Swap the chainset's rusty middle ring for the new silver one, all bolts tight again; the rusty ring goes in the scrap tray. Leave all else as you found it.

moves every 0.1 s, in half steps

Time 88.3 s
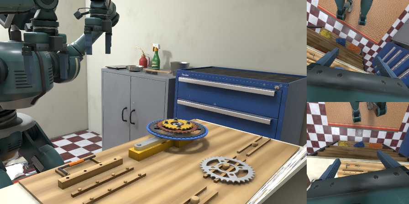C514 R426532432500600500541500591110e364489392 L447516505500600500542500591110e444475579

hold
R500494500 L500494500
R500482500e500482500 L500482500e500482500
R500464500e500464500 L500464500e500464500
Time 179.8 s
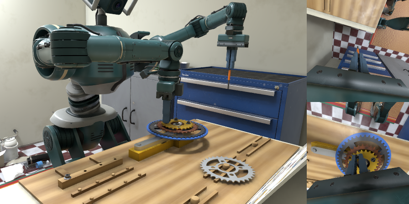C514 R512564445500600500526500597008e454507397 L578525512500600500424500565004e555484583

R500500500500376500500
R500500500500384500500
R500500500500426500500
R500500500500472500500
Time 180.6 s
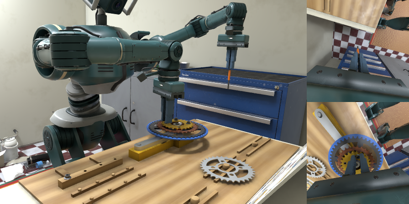C514 R512564445500600500454500589014e454508397 L578525512500600500424500565004e555484583

R500500500500558500500
R500500500500598500500
R500500500500618500500e498488500
R500500500500622500500
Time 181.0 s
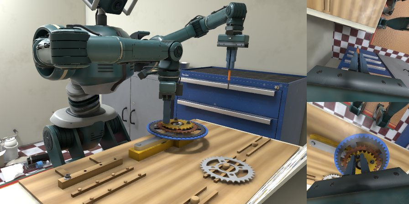C514 R512564445500600500521500598014e454507397 L578525512500600500424500565004e555484583

R500498500500622500500
R500500500500622500500
R500500500500622500500
R500500500500622500500
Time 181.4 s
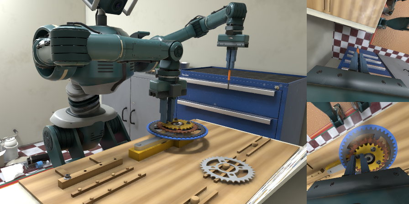C514 R512563445499600500589501546014e454506397 L578525512500600500424500565004e555484583

R500500500500624498500e498488500
R500500500500622498500
R500500500500622500500
R500500500502624500500
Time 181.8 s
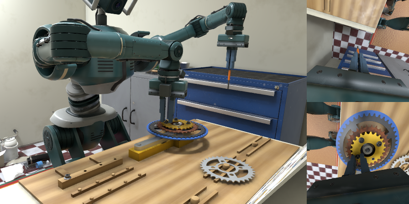C514 R512564445499600500592500460014e454504398 L578525512500600500424500565004e555484583

R500500500500622498500e500490502
R500500500500622498500
R500500500500622500500
R500500500502624500500e498484502
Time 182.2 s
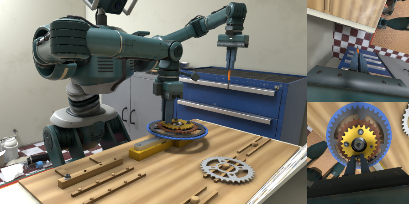C514 R512564445500600500527500404014e454502398 L578525512500600500424500565004e555484583

R500500500500622500500
R500498500500622500500
R500500502500622500500
R500500500500624500500
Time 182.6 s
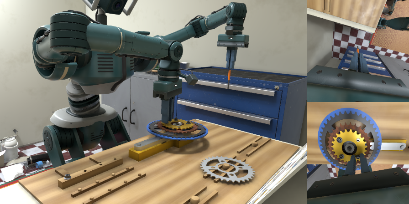C514 R512564445500600500443500418014e454499398 L578525512500600500424500565004e555484583

R500500500500624500500
R500500500500622500500
R500500500500622500500
R500500500500622500500e500480506
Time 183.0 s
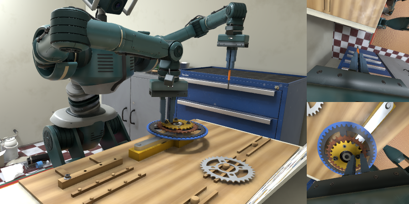C514 R512564445500600500400500493014e454497399 L578525512500600500424500565004e555484583

R500500500500622500500
R500500500500614500500
R500498500500574500500
R500500500500528500500
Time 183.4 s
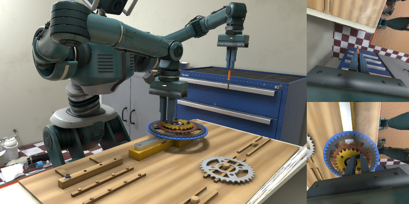C514 R512563445500600500416500555014e454494400 L578525512500600500424500565004e555484583

R500500500
R500500500500500500500
hold
R500500500500492500493
R500500500500450500500
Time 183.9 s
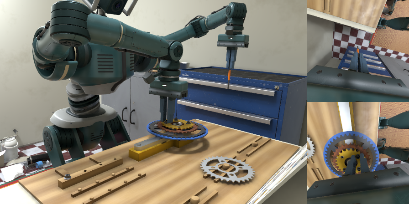C514 R512563445500600500416500554010e454494400 L578525512500600500424500565004e555484583

R500500498500404500500
R500500498500380500500
R500500498500378500500
R500500498500378500500e502512498
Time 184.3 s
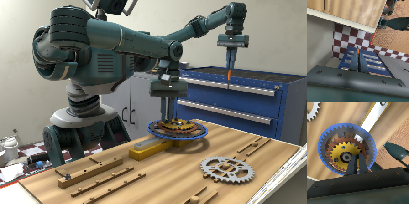C514 R512563445500600500402500480009e454497399 L578525512500600500424500565004e555484583

R502500498500376500500
R502500500500376500500
R502500500500376498500
R502500500500376498500e498504498
